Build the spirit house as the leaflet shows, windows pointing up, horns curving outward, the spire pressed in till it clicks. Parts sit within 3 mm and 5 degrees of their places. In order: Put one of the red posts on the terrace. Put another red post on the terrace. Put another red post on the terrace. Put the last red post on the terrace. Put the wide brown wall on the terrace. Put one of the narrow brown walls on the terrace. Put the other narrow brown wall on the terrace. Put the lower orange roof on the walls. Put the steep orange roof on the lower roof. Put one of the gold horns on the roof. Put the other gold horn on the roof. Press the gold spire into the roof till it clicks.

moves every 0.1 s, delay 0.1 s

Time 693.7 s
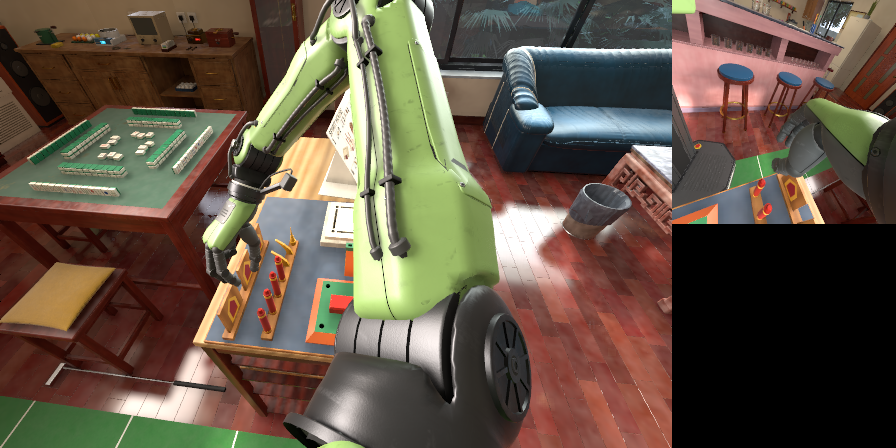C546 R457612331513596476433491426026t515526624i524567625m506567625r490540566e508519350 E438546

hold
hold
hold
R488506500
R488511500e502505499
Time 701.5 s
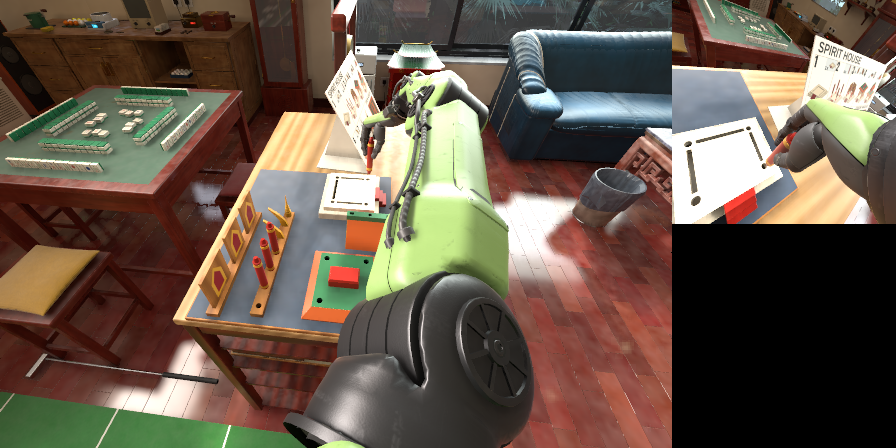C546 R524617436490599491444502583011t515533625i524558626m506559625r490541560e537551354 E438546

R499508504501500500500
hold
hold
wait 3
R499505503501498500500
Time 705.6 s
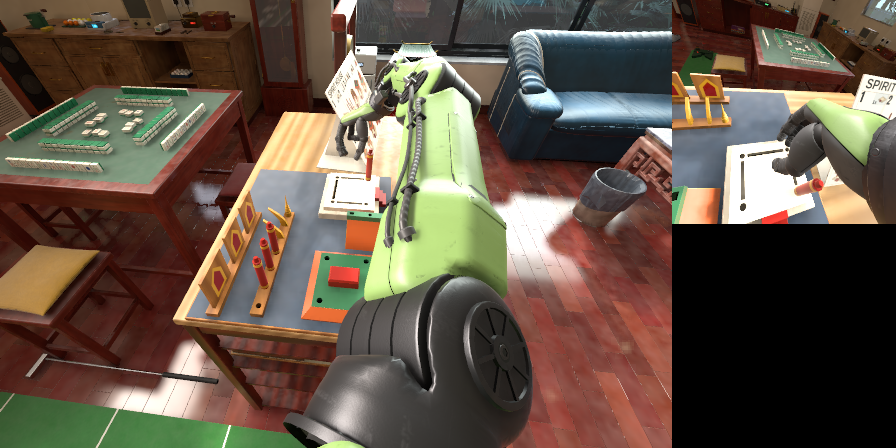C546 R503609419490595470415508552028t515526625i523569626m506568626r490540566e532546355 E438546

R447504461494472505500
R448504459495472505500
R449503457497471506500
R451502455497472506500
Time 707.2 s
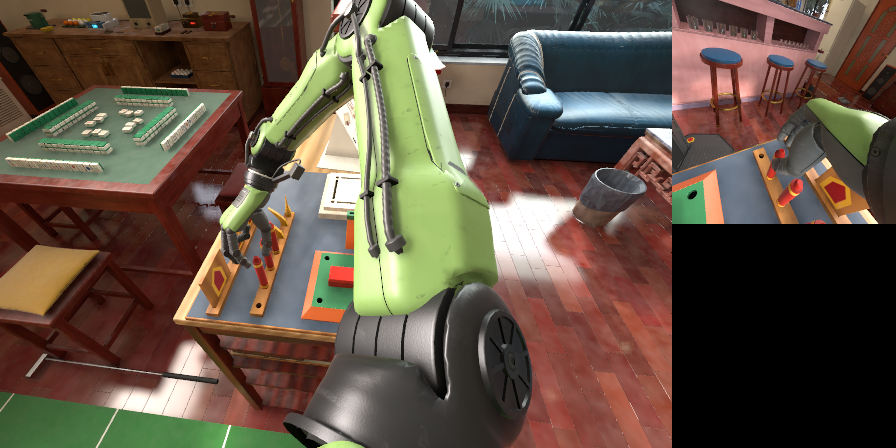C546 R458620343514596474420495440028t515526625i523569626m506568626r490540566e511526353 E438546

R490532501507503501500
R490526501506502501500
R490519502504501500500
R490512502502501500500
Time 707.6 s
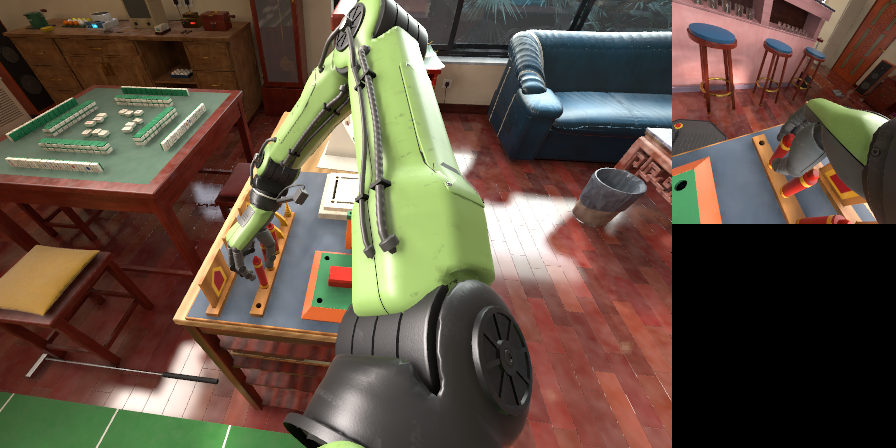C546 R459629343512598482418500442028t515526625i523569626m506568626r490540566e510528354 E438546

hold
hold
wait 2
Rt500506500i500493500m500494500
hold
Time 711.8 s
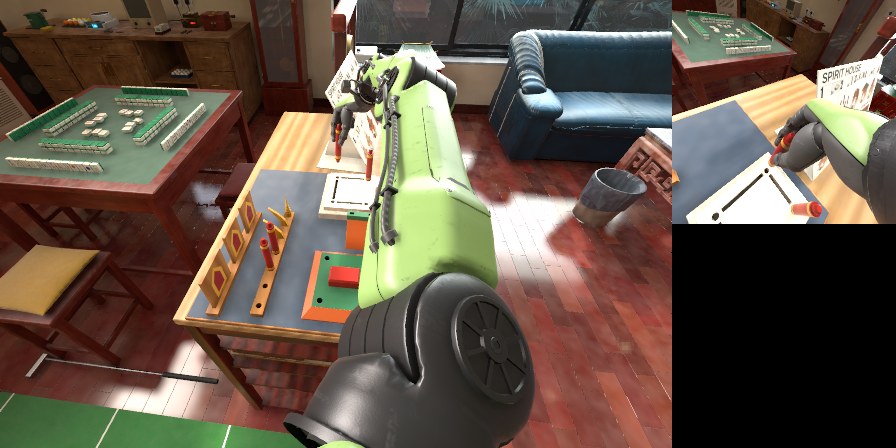C546 R501608439478596484463507593011t515533625i524558626m506560625r490541560e525545356 E438546

R498529505503502499500
R498523504503501499500
R498516505
R498509506
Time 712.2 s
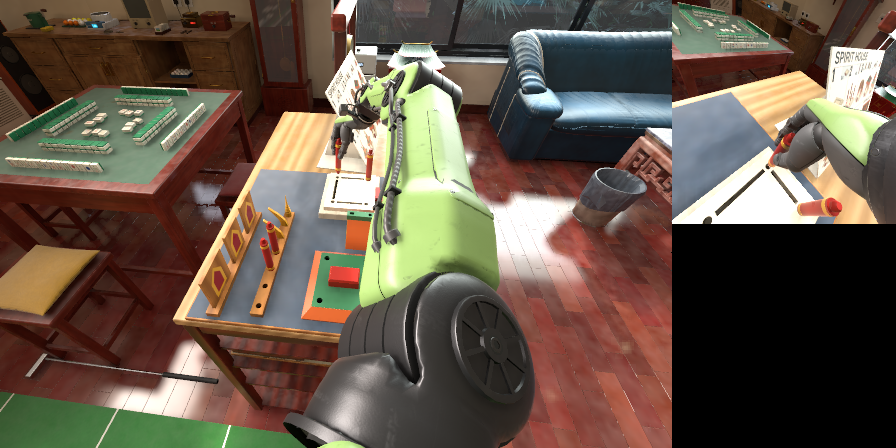C546 R501618439479597489464503593011t515533625i524558626m506560625r490541560e527546356 E438546

hold
R498503507500501500500
hold
hold
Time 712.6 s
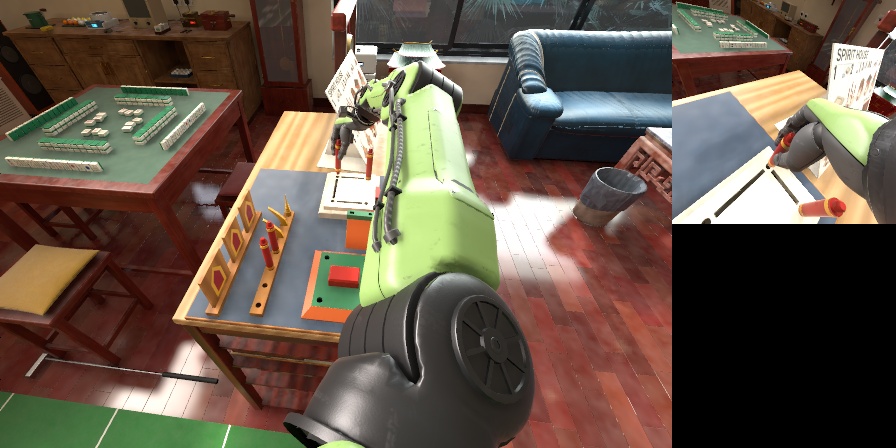C546 R501618439479597490465502594011t515533625i524558626m506560625r490541560e527547356 E438546

hold
hold
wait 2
R497506505500499499500
R496509504500498498500
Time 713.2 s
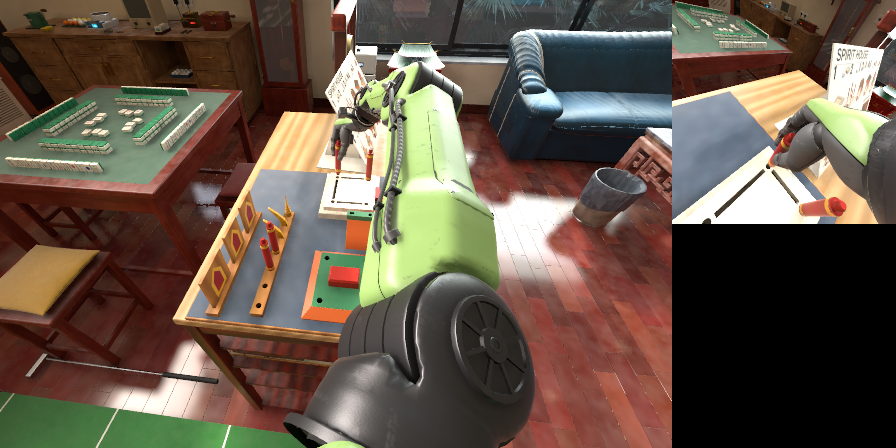C546 R501618439479597490465502594011t515533625i524558626m506560625r490541560e527547356 E438546

R496510504500500499500
R497510506500502500500
R498510506500503500500
R499510506
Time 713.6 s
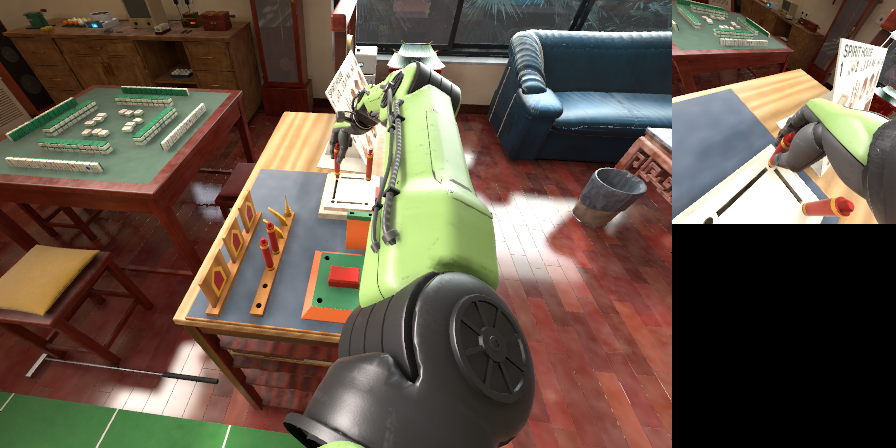C546 R500621438480597490466503594011t515533625i524558626m506560625r490541560e527547356 E438546

R499510506500503500500
R499510506500503500500
hold
R498505506
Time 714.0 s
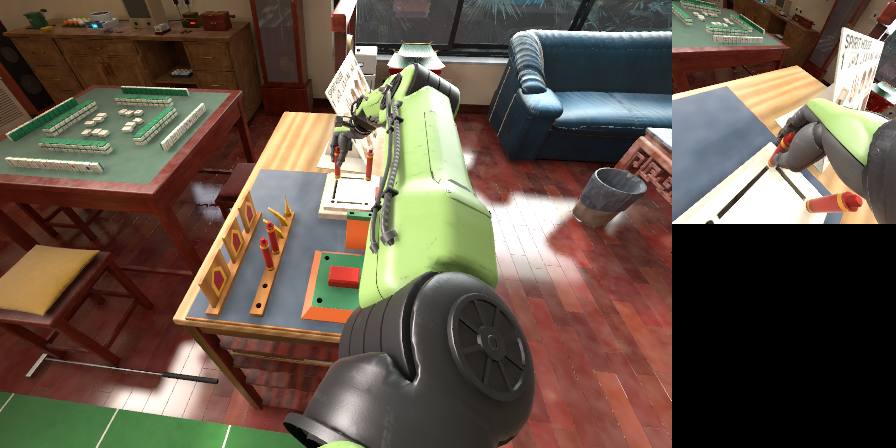C546 R500624438480597491469503595011t515533625i524558626m506560625r490541560e526547356 E438546

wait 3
Rt500503499i500498499m500499500
Rt499500500i500499500m500499500
Rt500498500i500502500m500502500
Rt500497500i500503500m500503500
Rt500496500i500504500m500505500
Rt500493500i499510500m500508500r500500502
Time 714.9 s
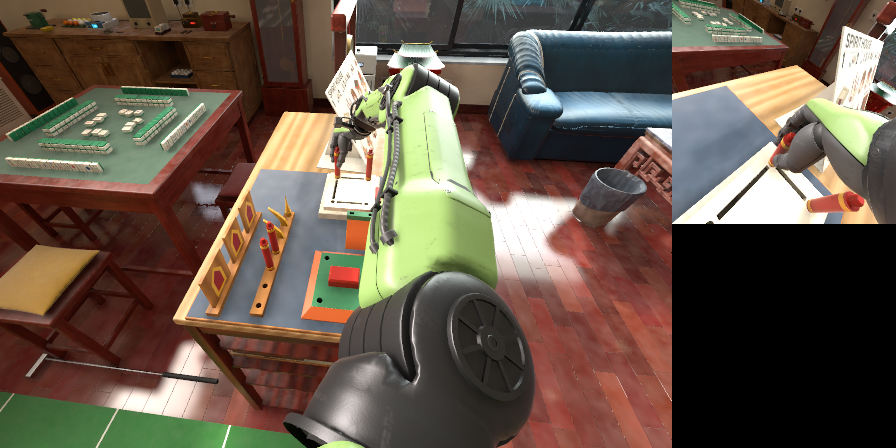C546 R500624438480598491470503595016t515530625i524560626m506562625r490541560e526547356 E438546

Rt500496500i499508500m500505500r500499504
Ri500505499r500499504
Rr500499503
Rr500500502
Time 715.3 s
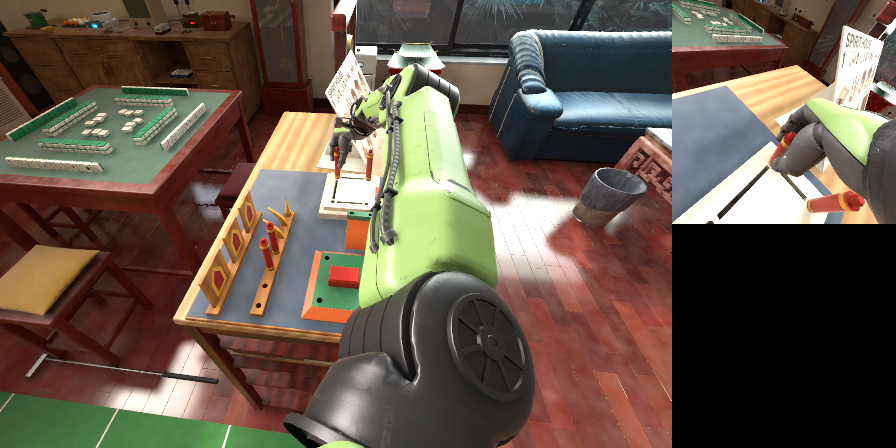C546 R500624438480598491470502595028t515525625i524568626m506568625r490540564e526547356 E438546

R498498507499499500500
R499489507497498501500
R499480507496497502500i500499500
R499471507495497502500
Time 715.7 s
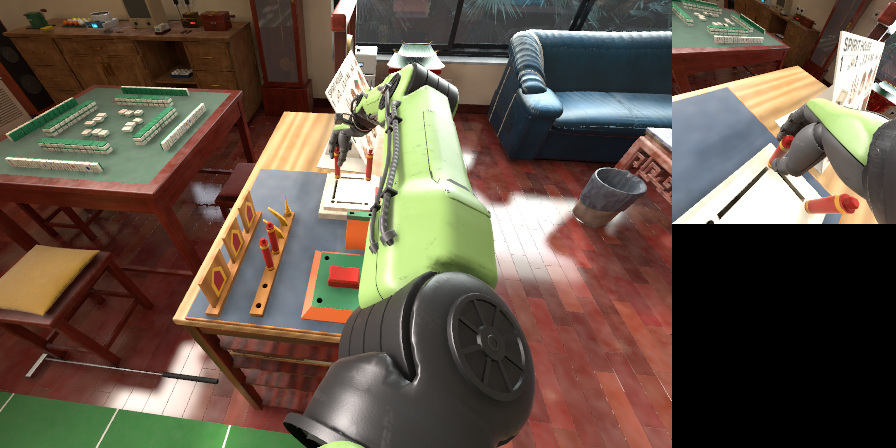C546 R500620438479597488468505594028t515525625i524568625m506568625r490540565e526547356 E438546

R498471505494496502500
R496479502495495501500
R492488495495491501500
R485496485494486501500
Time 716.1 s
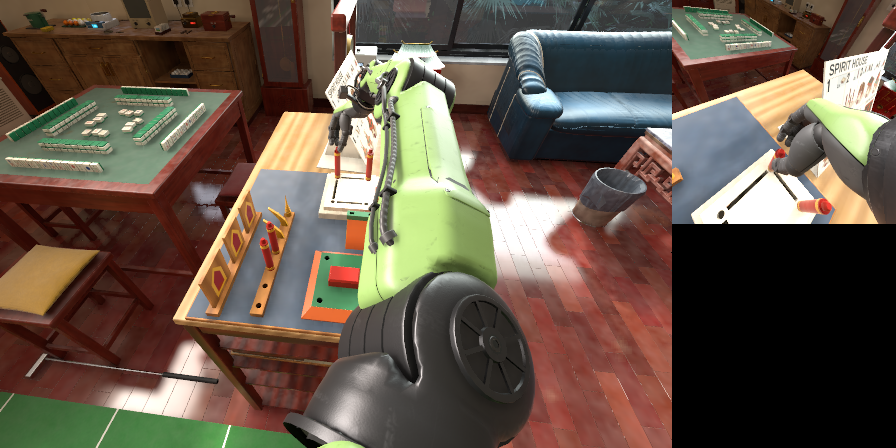C546 R500609438478596481463510592027t515525625i524567625m506568625r490540566e524545357 E438546

R478502475493479502500
R471504465493472503500
R467505460494468504500
R465504458495467504500
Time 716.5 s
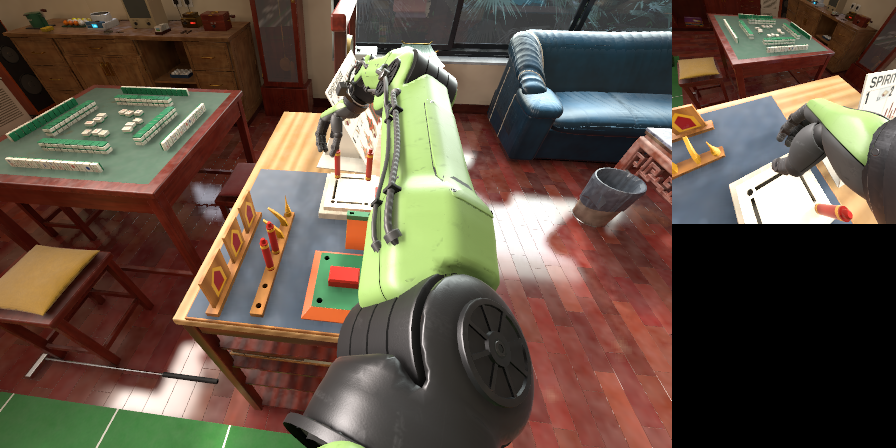C546 R492607424483593466437517576027t515525625i524567625m506568625r490540566e524543356 E438546

R465504457496467505500
R465504456497467506500
R464504455499466507500
R465504454500466508500
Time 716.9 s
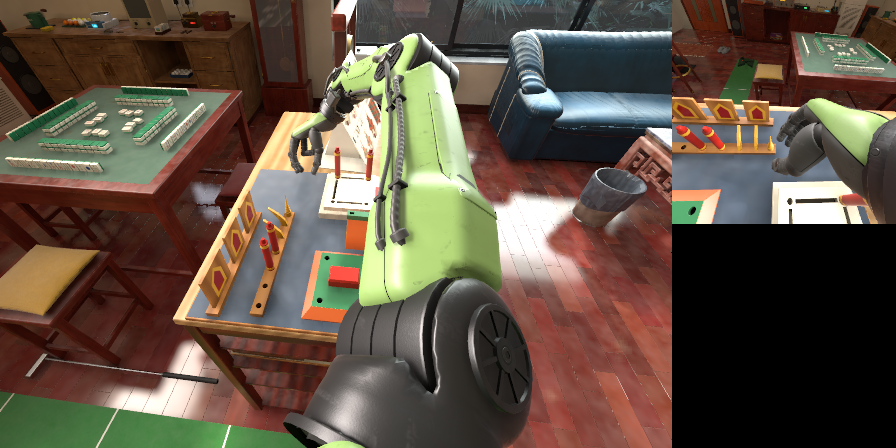C546 R477608399499590455405513529027t515525625i524567625m506568625r490540566e522537355 E438546

R465504452500467509500
R466506450501468510500
R467509449502469510500
R470512448503471509500
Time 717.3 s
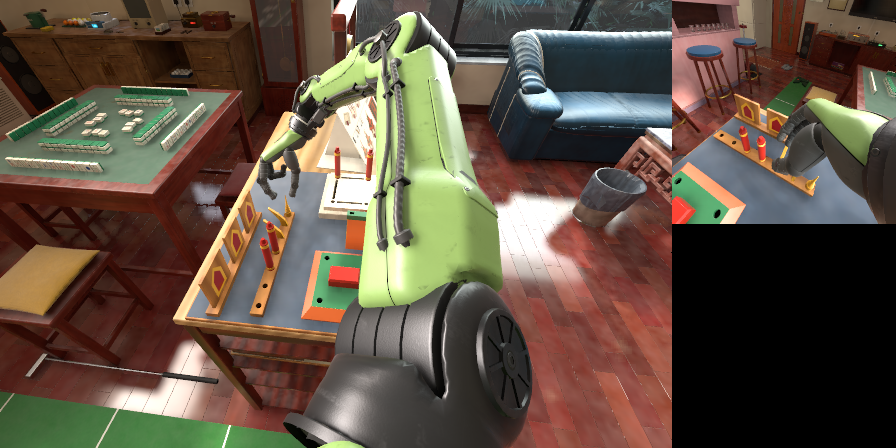C546 R466608375508591459402500481027t515525625i524567625m506568625r490540566e519531354 E438546

R474515456503476507500
R480518468504483505500
R485524483504491503500
R488532495505498501500
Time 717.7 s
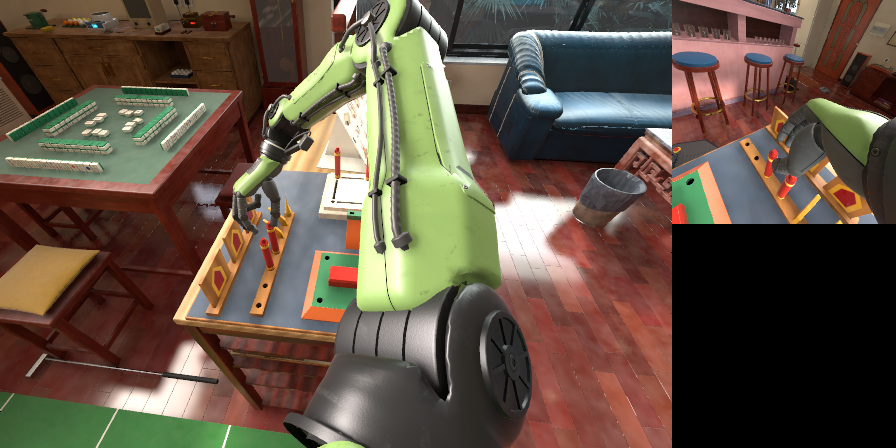C546 R460612358511594467412494452027t515525625i524567625m506568625r490540566e516528354 E438546

R490536501506502500500
R491537503507504500500
R491533503507503500500
R491526503506502500500
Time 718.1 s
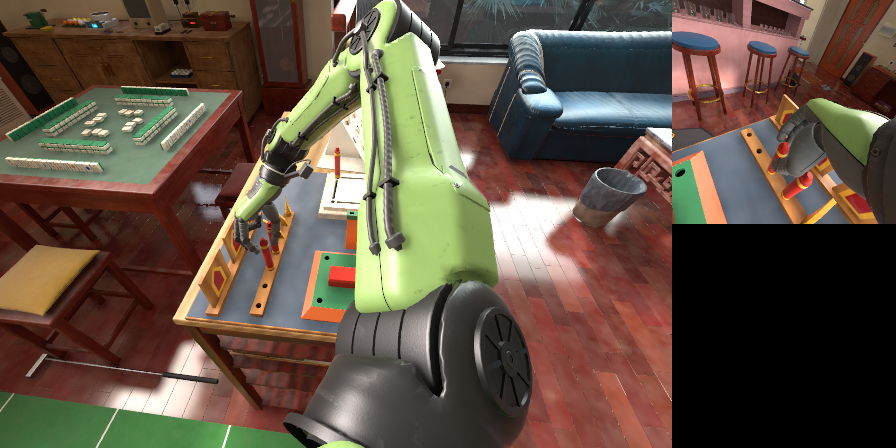C546 R460624355510596475412497452027t515525625i524567625m506568625r490540566e514530354 E438546

R490519503504502500500
R490513504502501500500
hold
R491507504
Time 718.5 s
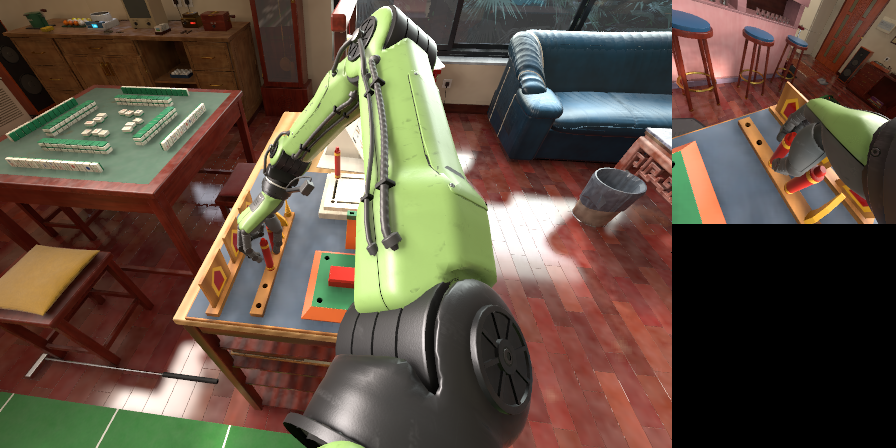C546 R460629355510598481411500454027t515525625i524567625m506568625r490540566e514531355 E438546

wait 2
Rt500507499i500495500m500495500
hold
Ri500495500m500495500
Rt500504500i500495500m500495500
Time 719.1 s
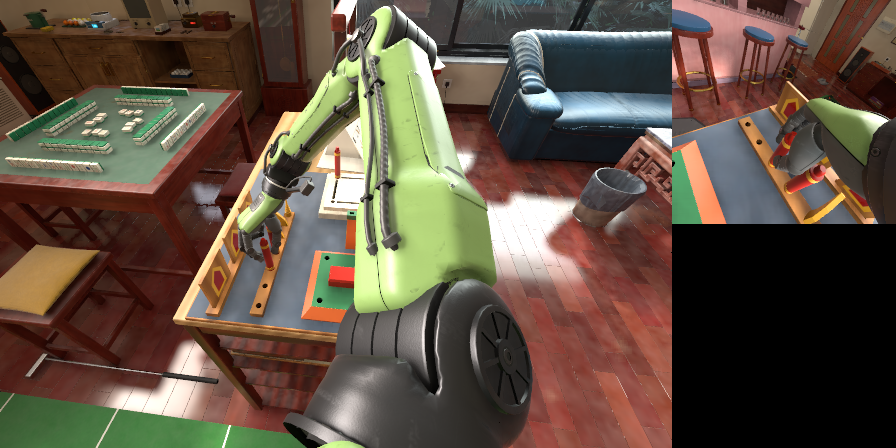C546 R460629355510598481411500454017t515531624i524563625m506563625r490540566e514531355 E438546

Ri500495500m500495500
Rt500503500i500495500m500495500
Rt500498500i500494500m500501500
Rt501504499i499499499m500498499
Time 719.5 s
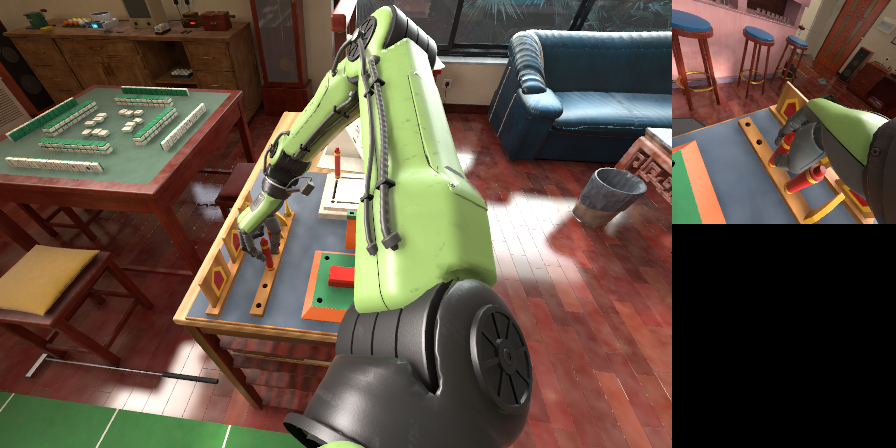C546 R460629355510598481411500454013t515531625i524558626m506560626r490540566e514531355 E438546

Rt501507498i499499499m500497498r500500498
Rr500500497
Rm500497499
Rt500505499i500498499r500501497
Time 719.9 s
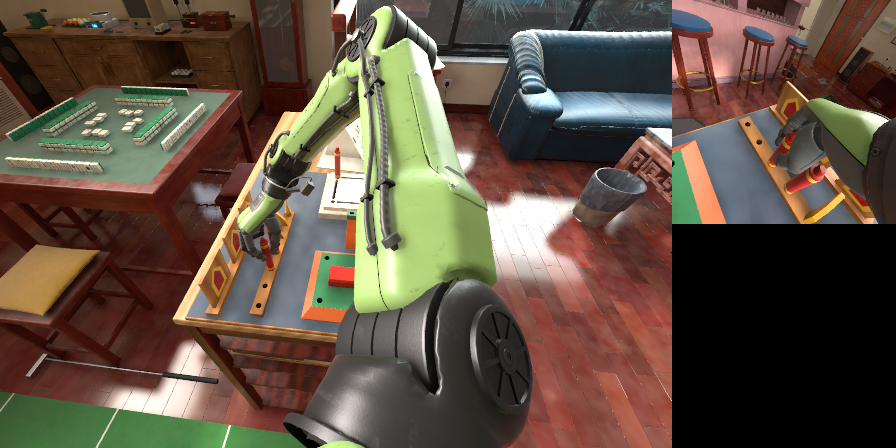C546 R460629355510598481411500454012t515533624i524558625m506560625r490540563e514531355 E438546

R491503504499500500500
R490496506497499499500
R491489511494499499500
R495483515492499499500
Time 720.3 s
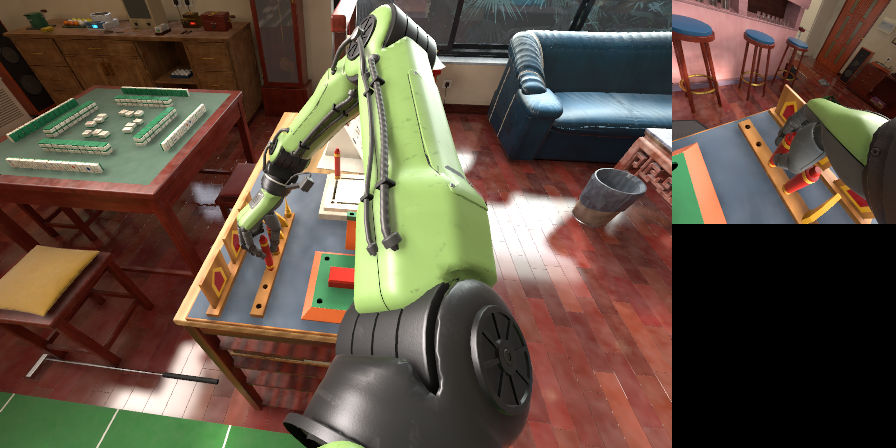C546 R460625356511597477411499453012t515533624i524558625m506560626r490541561e514530354 E438546

R503478523489500499500
R515474533487501498500
R526475540486502498500
R535476543487504499500t500506499m500496499r500500499
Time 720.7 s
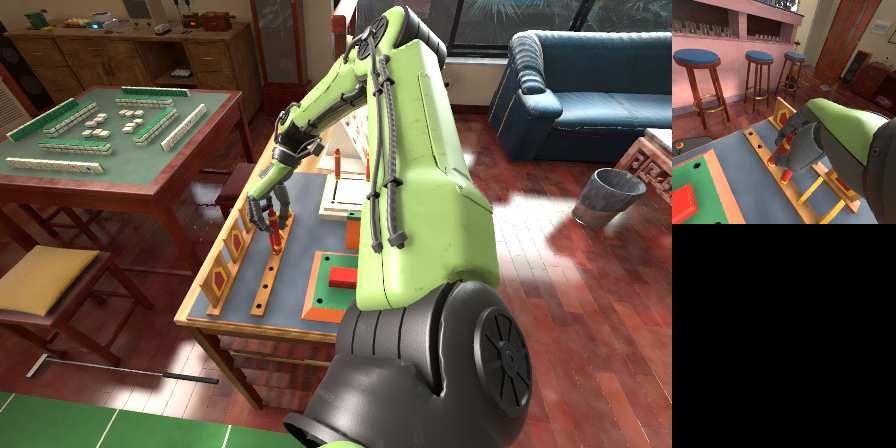C546 R467614364512592463411494455012t515533624i524558625m506560626r490541561e517531355 E438546

R541479543489506499500
R546482542492508499500
R550489541495510499500
R553496540499513499500
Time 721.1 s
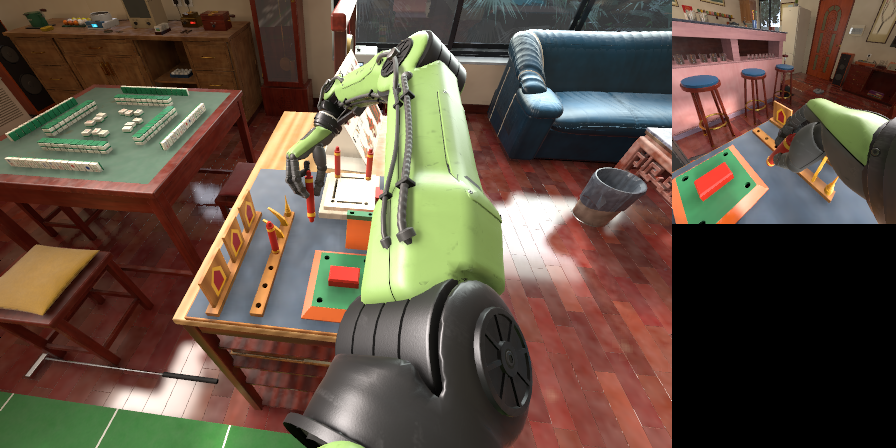C546 R491602381506586449406488468011t515533625i524558625m507560626r490541560e527540355 E438546

R553505540503516498500
R551515541508518497500
R544522540512518495500
R535527539515517494500
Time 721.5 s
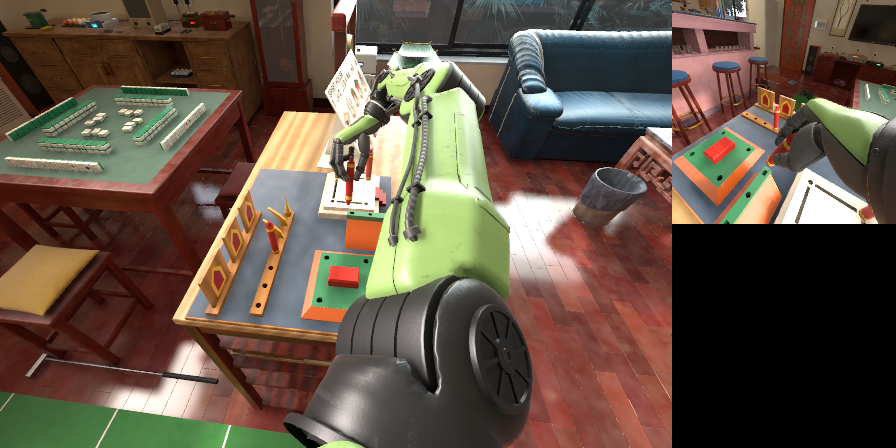C546 R510605394497589455401491489011t515533625i524558625m507560626r490541560e534546355 E438546

R525527535515514494500
R516525528512510495500
R509521521509507496500
R504519514506504498500
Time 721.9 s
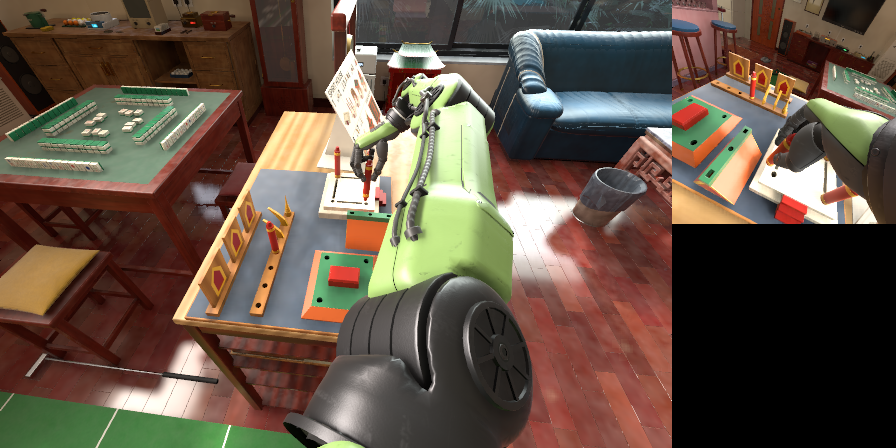C546 R520615406497596473400499507011t515533625i524558625m507560626r490541560e539551354 E438546

R501514508
hold
R499504505501500499500
hold
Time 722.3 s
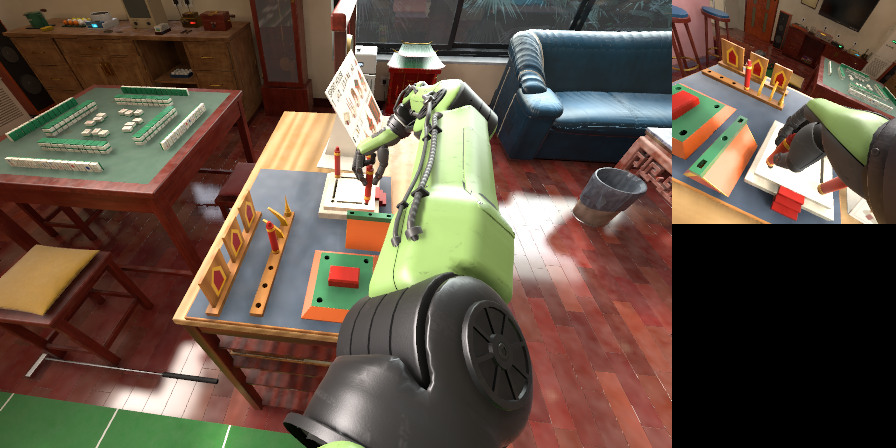C546 R521619407498597477400500509011t515533625i524558625m507560626r490541560e540552353 E438546

R499502505
hold
hold
hold
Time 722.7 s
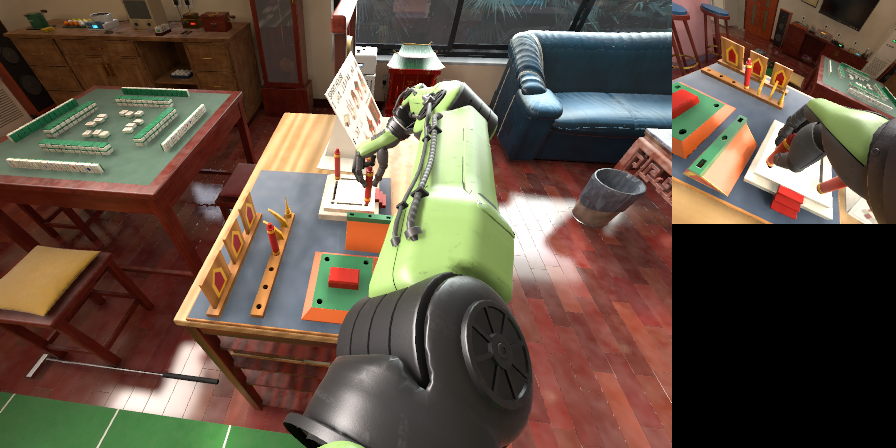C546 R521620407498597477400500509011t515533625i524558625m507560626r490541560e540553353 E438546

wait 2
R497505504504490500500
R496507503508482500500
R497506503507484499500
R498504503504490499500
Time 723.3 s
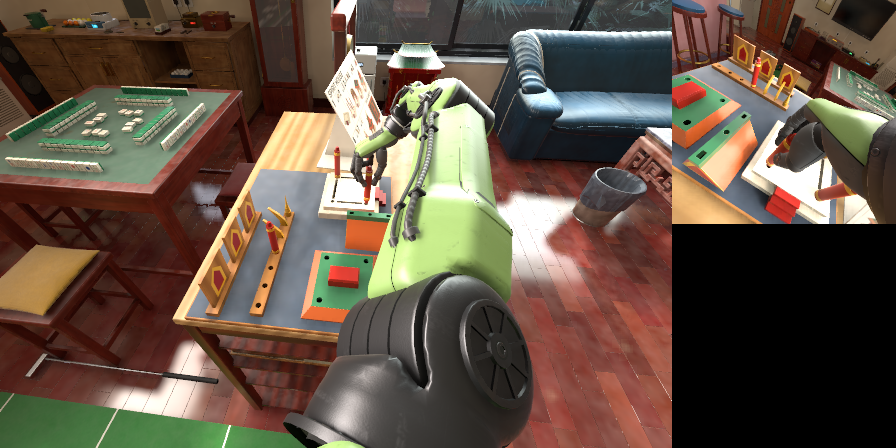C546 R520619407501599484400500493011t515533625i524558625m507560626r490541560e538551354 E438546

Rt499506498i499499500m499495498
R499504504
R499506505
R499507505500501500500
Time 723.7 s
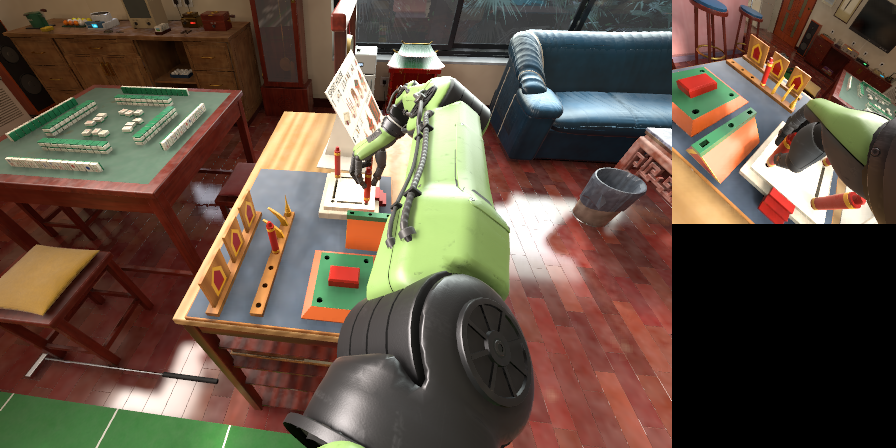C546 R520620407502599487401501487011t515533624i524559625m506560626r490541560e537551354 E438546

R499508505500502500500
R499510505500503500500
R500511505500503500500
R500510506500503500500
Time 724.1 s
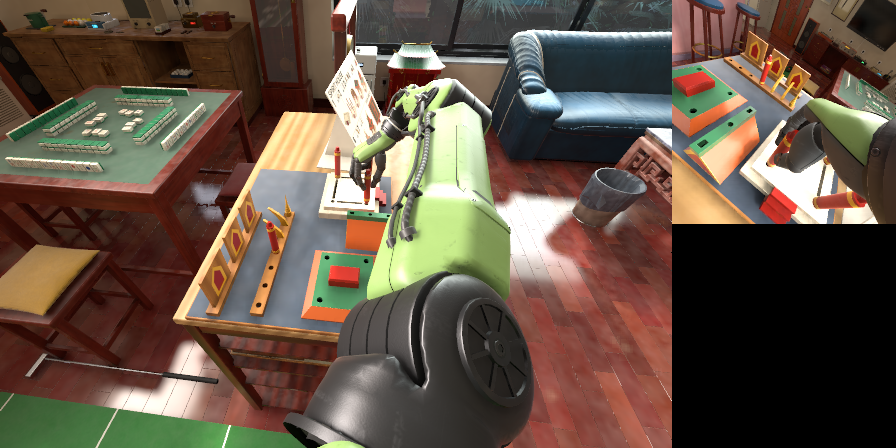C546 R520622407502599487400501490011t514533624i524560626m506558625r490541560e539552354 E438546

R499507505i500495499m500498499
hold
hold
hold
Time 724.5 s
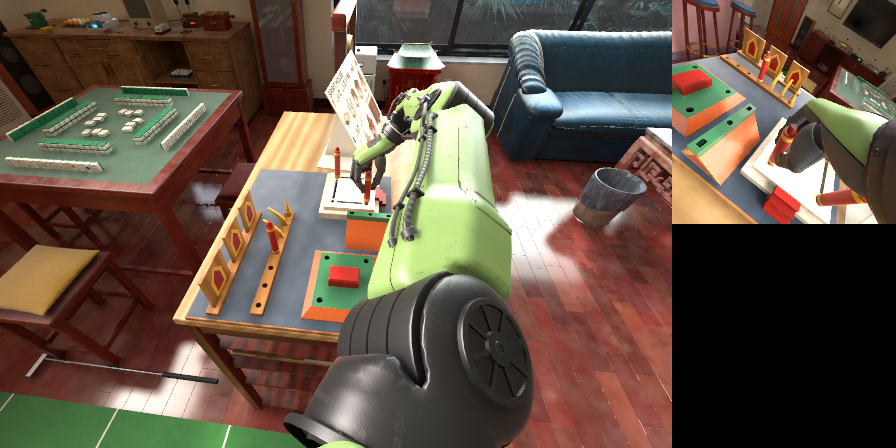C546 R520623407502599486400501492010t514534624i525560626m506557625r490541560e539552354 E438546

Rt502505499m501500500
R499504505
hold
hold
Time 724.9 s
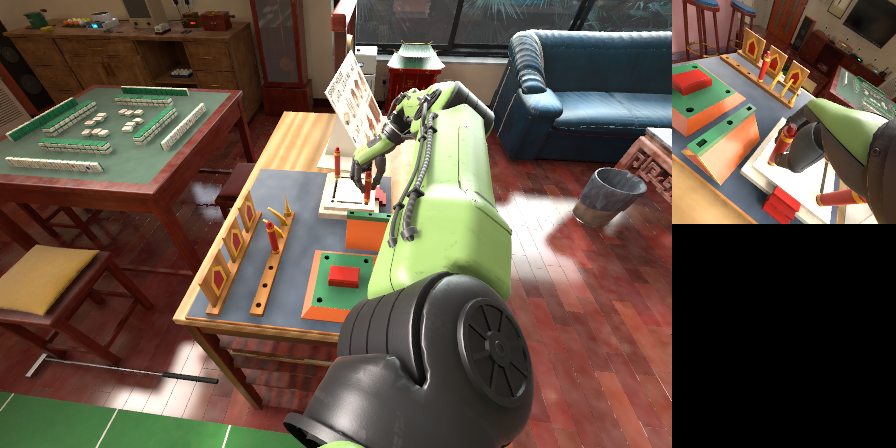C546 R520623407502599486400501492010t514533624i525560626m506557625r490541560e539552354 E438546

R499500505499500500500
R499496505
R499497505
hold
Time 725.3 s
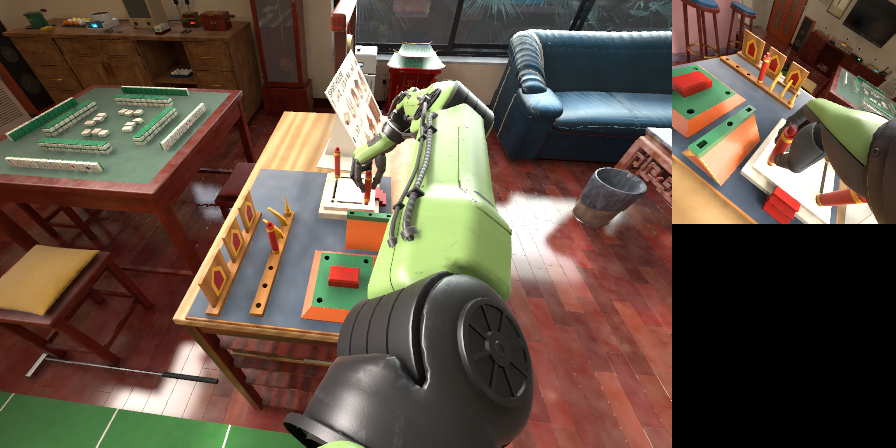C546 R520623407501599486400500492010t514533624i525560626m507557625r490541560e539552354 E438546

hold
hold
Rt503505499i498495498m499500500
hold
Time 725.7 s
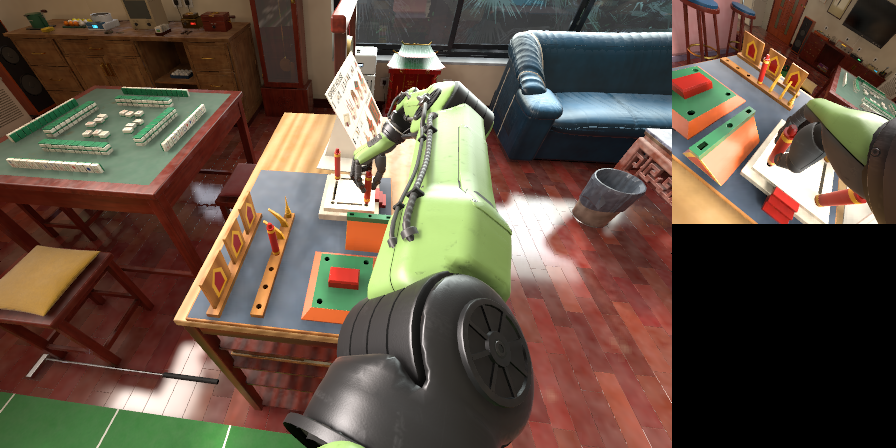C546 R520623407501599486400500492010t514533624i525560626m507557625r490541560e539552354 E438546

hold
hold
R500504508496511501500
R500506510493521502500
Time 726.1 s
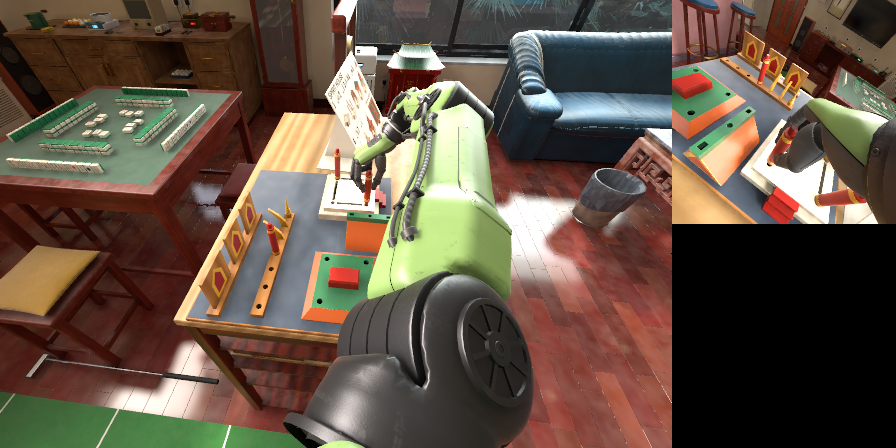C546 R520623407501599486400500492011t515533624i524560626m506557625r490541560e539552354 E438546

R501506509493518502500
R501505508496510502500
R500504507498505501500
hold
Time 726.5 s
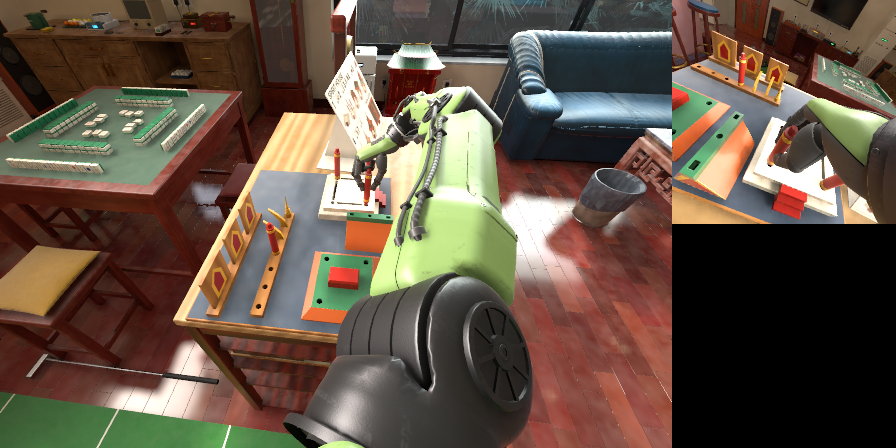C546 R520623408494597478401498516011t515533624i524560626m506557625r490541560e542554353 E438546

hold
R499502504
hold
hold
R498503504502495499500
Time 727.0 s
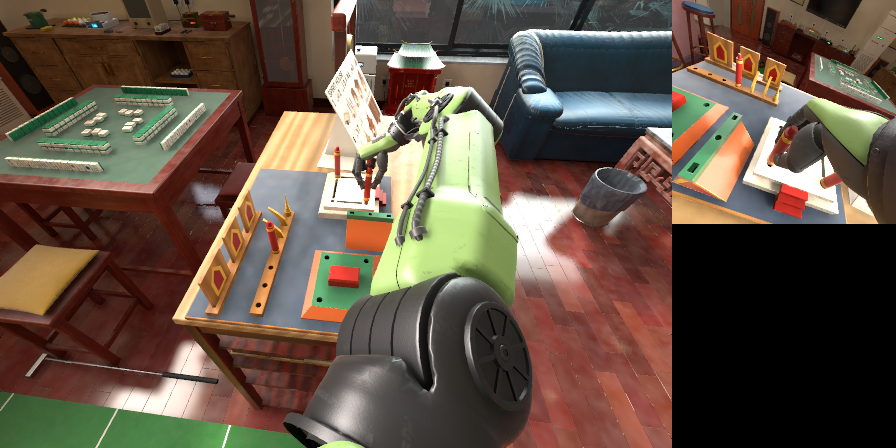C546 R521622408494597477402498518011t515533624i524560626m506557625r490541560e542554353 E438546

R498502503503492498500
R498504503
R499507504
R499508504501501500500
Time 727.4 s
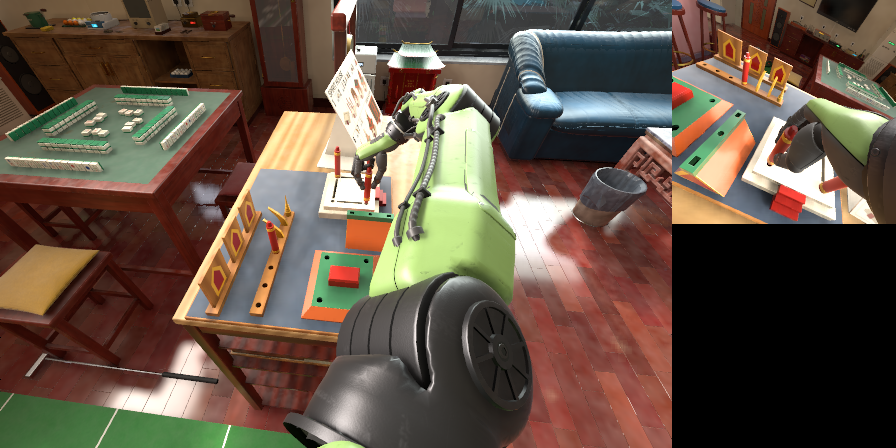C546 R520623408497598479401499511011t515533624i524560626m506557625r490541560e541553353 E438546

R500507505
R499505505500501500500
hold
hold
